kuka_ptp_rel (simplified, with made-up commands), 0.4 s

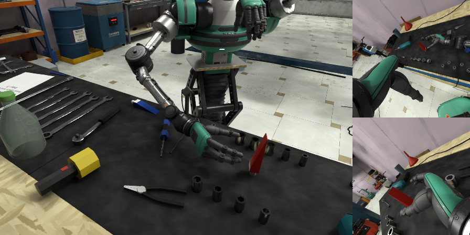R joints 48 48 -61 71 13 12 134, 664 -203 99, 39 91 -15, 92 -39 4, 90, tips 15 -5 124, 23 99 125, 6 100 126, -10 41 65, -22 39 59. L joints 122 16 -83 108 -94 97 -88, 358 -70 332, 0 0 -100, -100 0 0, 96, tips 15 12 123, 21 -106 124, 4 -106 125, -13 -107 122, -28 -104 102. Torso joints 380. Camera 1126 -479 508, -83 19 -53, 22 98 1

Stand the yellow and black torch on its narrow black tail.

R: PTP_REL {A1 14.89, A2 8.44, A3 -17.77, A4 0.62, A5 -9.39, A6 4.68, A7 6.21}
R: GRIP(89.2)
L: PTP_REL {A1 0.05, A2 -0.08, A3 0.03, A4 0.01, A5 0.03, A6 0.04, A7 0.07}
